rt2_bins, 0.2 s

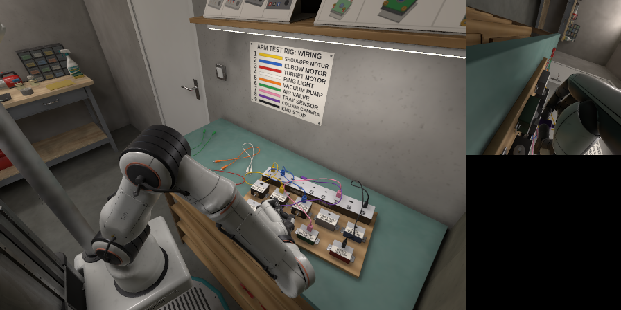R 549 -108 62, 86 37 -35, -39 92 2, 1, tips 21 51 154, 25 82 158, 9 64 88, -14 62 79, -32 60 71. Base. Camera 159 -499 731, 38 70 -60, 85 -52 -7

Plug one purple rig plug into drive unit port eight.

0 132 130 134 124 133 139 255 128 128 128 128 128 128 128 128 128 128 128 128 128 128 128 128 128 128
